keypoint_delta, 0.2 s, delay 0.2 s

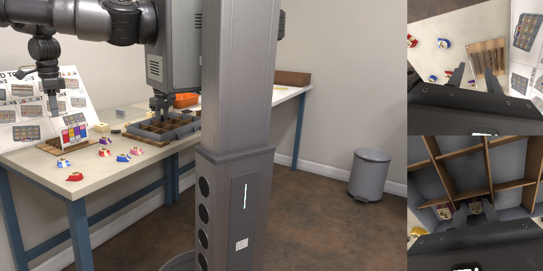R -183 403 1316, -1 100 0, -58 0 -82, 36. L -512 274 1011, 0 100 0, -49 0 87, 46. Base. Camera 425, 0 33 94, 100 -1 0

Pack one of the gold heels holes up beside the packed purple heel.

R500460500
